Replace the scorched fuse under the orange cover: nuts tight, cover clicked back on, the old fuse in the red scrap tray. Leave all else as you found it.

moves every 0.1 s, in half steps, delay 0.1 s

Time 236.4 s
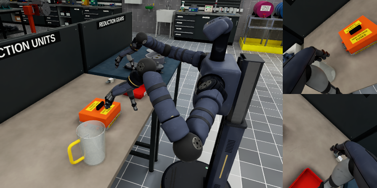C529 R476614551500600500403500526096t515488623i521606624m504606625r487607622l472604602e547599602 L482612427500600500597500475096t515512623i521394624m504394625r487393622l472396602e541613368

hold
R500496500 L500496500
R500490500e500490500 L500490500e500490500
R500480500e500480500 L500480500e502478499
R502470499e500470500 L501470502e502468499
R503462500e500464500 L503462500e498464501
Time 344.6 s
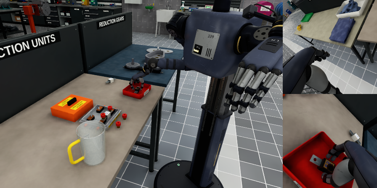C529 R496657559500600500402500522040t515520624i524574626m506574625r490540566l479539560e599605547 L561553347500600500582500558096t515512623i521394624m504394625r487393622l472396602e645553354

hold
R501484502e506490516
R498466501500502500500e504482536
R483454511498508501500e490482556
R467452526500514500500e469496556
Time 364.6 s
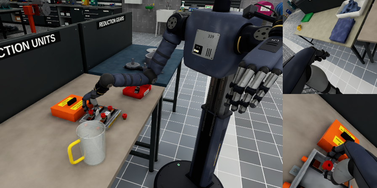C529 R435650472500600500413500550020t514529624i524563625m506563625r491540557l479541552e512615515 L562553347500600500582500558096t515512623i521394624m504394625r487393622l472396602e645554354

R499496498500544500500t501507499i499496499m500497499
R499496498500518500500t501500500i500501500m500501500r501499500l500499501
R499496498t500499500i501502500m500502500
Rt500497500i500503500m500503500
Rt500496500i500504500m500503500
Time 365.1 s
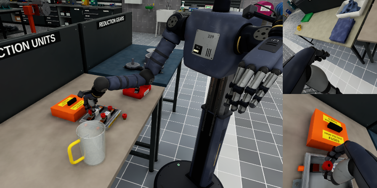C529 R434649472500600500430500571024t514526624i525565626m506565625r491540557l478540552e510613509 L562553347500600500582500558096t515512623i521394624m504394625r487393622l472396602e645554354

Rm500503500
Rt501498500i500503500m500503500r499500503l501500502
Rr499499504l500500502
R500500500500484500500t501500500m500502500r499500506l500499505
R500500500500462500500r500500505l500499504
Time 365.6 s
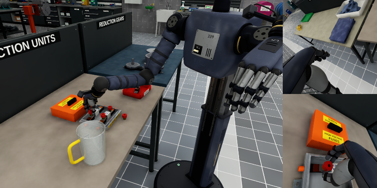C529 R434649471500600500429500570031t514523624i524570626m506569625r490539560l478540554e510613510 L562553347500600500582500558096t515512623i521394624m504394625r487393622l472396602e645554354

R500500503500432500500l500500503e504508578
R500502503500406500500r500500502l501500502
R501500504500392500500i499500500r500500502
R501500502500388500500
R502500499500386500500r500501501l500500501e471460611
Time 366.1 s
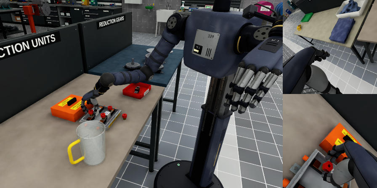C529 R434649472500600501400500502032t515523624i524570626m506570625r490540565l479539559e510613535 L562553347500600500582500558096t515512623i521394624m504394625r487393622l472396602e645553354

R502500499500386500500
R501500502499392498500
R498498501497402500500
R498498501497406500500
R498498501499406498500
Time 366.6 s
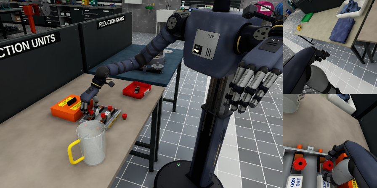C529 R435649471499600501442501418032t515523624i523570626m506570625r490540566l479539559e498598552 L561553347500600500582500558096t515512623i521394624m504394625r487393622l472396602e645553354

R497498503499406498500
R497498500499402498500
R499500498499396498500
R499498498499392498500
R499500498500390500500t500503500i500497500m500497500
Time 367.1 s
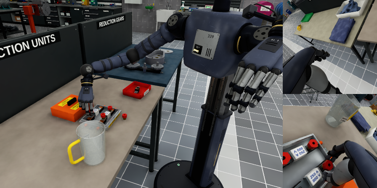C529 R434650472500600501529501404032t515523624i523570626m506570625r490540566l479539559e485590536 L561553347500600500582500558096t515512623i521394624m504394625r487393622l472396602e645553354

R499498498500406500500t500505500i500494500m500495500
R500498500500432500500t500505500m500495500
R501498502501478502500t500505500i500494500m500495500
R501500502503526500500t500499500i500499500m500495500
R501502504500568500500m500495500
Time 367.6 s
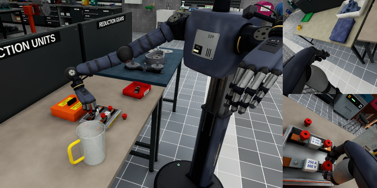C529 R434649471500600500575500433023t515527625i524565626m506564625r490540566l479539559e480585523 L561553347500600500582500558096t515512623i521394624m504394625r487393622l472396602e645553354

R501502504500596500500t501503499i500497499m500499499
R500500503500610500500t501510498i500493498m500497498r500500499l500500499e549536616
R500500503500612500500t502516496i499490498m500493497r500500497l500500497
R501500502498606501500t502519495i498489497m500490496l501500497e552526579
R501500502498598501500r500500497
